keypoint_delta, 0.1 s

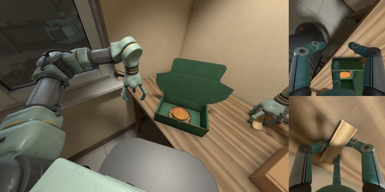R 636 480 298, 0 100 0, -69 0 73, 46, tips 0 -31 146, 27 16 146, -27 15 146. L -55 369 377, 0 100 0, -12 0 99, 69, tips 0 42 147, 37 -21 146, -37 -21 147. Base. Camera 495, 0 70 71, 100 0 0

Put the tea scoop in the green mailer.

R500476500497499504503499497t500500500i500499500m500499500 L500500500501500496500500504i500500500m500500500 B500500500
